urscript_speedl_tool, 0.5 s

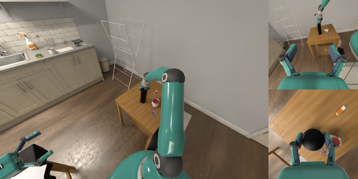R 99 620 634, -2 93 38, 100 0 7, 64. L -383 433 119, 59 17 79, 74 28 -61, 96. Camera 1522, 0 70 71, 100 0 0

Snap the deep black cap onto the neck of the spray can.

speedl(in_tool([-0.001, 0.001, 0.002, 0.00, 0.00, 0.00]), a=5) # right
rq_move(52) # right
speedl(in_tool([0.000, 0.000, 0.000, 0.00, 0.00, 0.00]), a=5) # left
rq_move(0) # left
